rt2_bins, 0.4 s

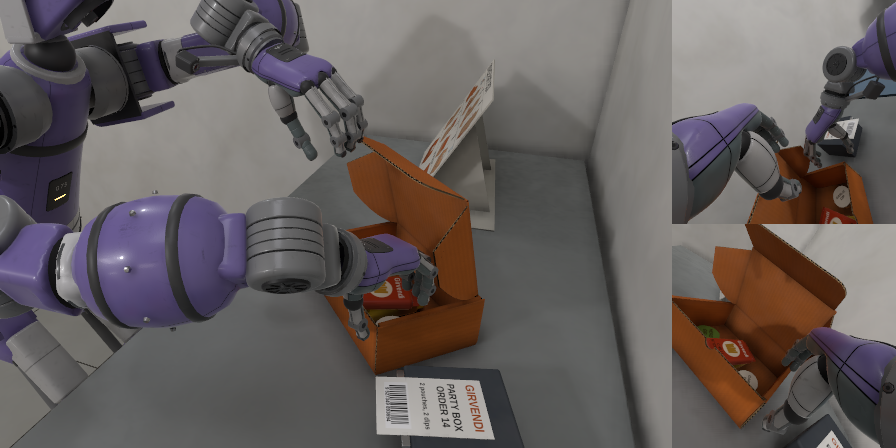R 692 -132 963, 14 27 -95, 45 84 31, 72, tips 15 2 125, 21 90 125, 4 89 125, -13 80 122. L 584 -61 1128, 42 1 -91, -82 44 -37, 49, tips 15 -15 124, 21 -79 125, 4 -79 125, -13 -79 122. Base. Camera 794 -613 1336, -29 83 -47, 94 34 0

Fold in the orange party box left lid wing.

0 112 127 129 128 127 118 127 128 132 128 128 122 128 128 122 128 128 127 128 106 133 132 157 111 79 123 128 128 128 128 128 128 128 128 128 128 128 128 128 128 128
